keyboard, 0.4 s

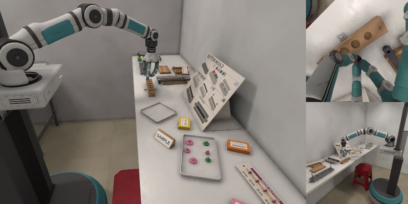R -8 461 1235, 0 100 0, 99 0 10, 7, tips 0 -13 146, 105 -34 135, 7 9 147, -7 9 147, -105 -34 135. Base. Camera 1366, 0 48 88, 100 0 0

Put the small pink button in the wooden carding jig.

> a4 f9 x7
